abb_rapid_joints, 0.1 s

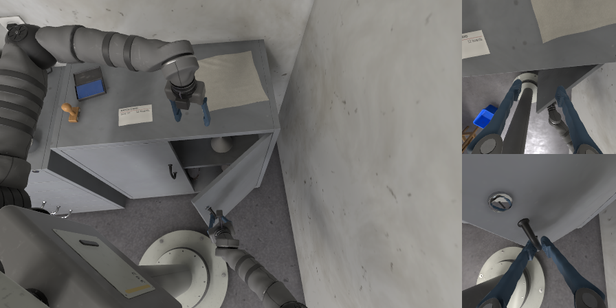R joints 33 31 -102 88 4 -30 61, 351 -21 530, 33 51 -80, 83 -55 -1, 10. L joints 98 39 -95 104 -118 107 -123, 509 157 999, -1 0 -100, 43 -90 0, 78. Camera 240 -189 1707, 31 23 -92, 58 -81 0
T_ROB_R: MoveAbsJ [33.1,30.9,-101.9,88.0,4.2,-29.8,61.4], vmax, fine, tool0;
T_ROB_R: g_MoveTo 10.0;
T_ROB_L: MoveAbsJ [98.0,38.6,-95.3,104.2,-117.8,107.2,-123.3], vmax, fine, tool0;
T_ROB_L: g_MoveTo 78.0;

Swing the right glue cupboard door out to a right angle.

T_ROB_R: MoveAbsJ [34.8,39.6,-103.4,90.0,3.1,-22.9,58.0], vmax, fine, tool0;
T_ROB_R: g_MoveTo 0.0;
T_ROB_L: MoveAbsJ [95.8,37.3,-95.9,97.3,-119.4,105.7,-119.1], vmax, fine, tool0;
T_ROB_L: g_MoveTo 74.5;
